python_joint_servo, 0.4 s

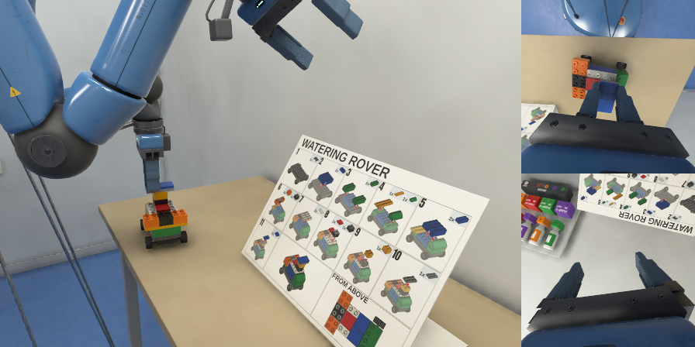R joints 4 11 141 0 -97 -32, 549 -250 456, 81 -6 -58, -25 86 -44, 94. L joints -24 -17 122 0 -105 30, 306 114 136, 0 0 -100, -10 99 0, 31. Torso joints 787. Base. Camera 293 -762 449, 29 90 -32, 95 -30 3
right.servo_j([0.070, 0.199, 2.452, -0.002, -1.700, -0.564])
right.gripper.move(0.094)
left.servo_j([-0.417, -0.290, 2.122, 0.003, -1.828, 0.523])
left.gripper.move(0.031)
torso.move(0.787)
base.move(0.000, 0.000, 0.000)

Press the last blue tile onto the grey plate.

right.servo_j([0.068, 0.205, 2.450, -0.004, -1.703, -0.564])
left.servo_j([-0.416, -0.290, 2.115, 0.001, -1.829, 0.522])
left.gripper.move(0.000)
torso.move(0.786)
